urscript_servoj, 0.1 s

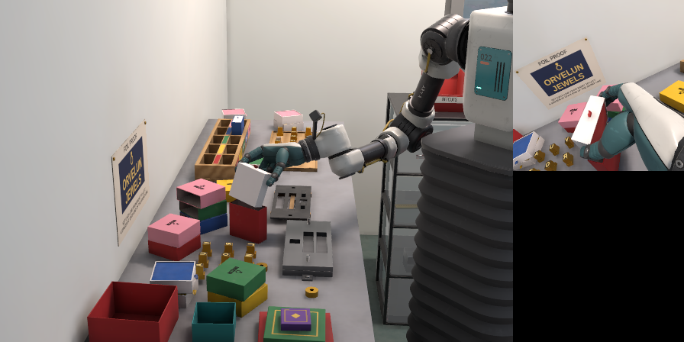R joints -20 29 115 -34 -42 134, 444 -383 161, 86 20 -47, 28 -95 11, 80, tips 15 -1 125, 23 94 125, 6 95 126, -10 43 56, -22 42 51. Torso joints 387. Base. Camera 1356 904 738, -55 -77 -34, -81 58 0
servoj([-0.3578, 0.5070, 2.0059, -0.5991, -0.7272, 2.3365])
rq_move(42)
set_thumb([0.015, -0.001, 0.125])
set_index([0.023, 0.094, 0.125])
set_middle([0.006, 0.095, 0.126])
set_ring([-0.010, 0.043, 0.056])
set_little([-0.022, 0.042, 0.051])
set_torso([0.387])
set_base([0.000, 0.000, 0.0000])

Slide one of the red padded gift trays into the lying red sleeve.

servoj([-0.3606, 0.4990, 1.9907, -0.6161, -0.7104, 2.3493])
rq_move(82)
set_thumb([0.015, 0.013, 0.125])
set_index([0.023, 0.087, 0.126])
set_middle([0.006, 0.088, 0.125])
set_ring([-0.010, 0.044, 0.055])
set_little([-0.021, 0.041, 0.052])
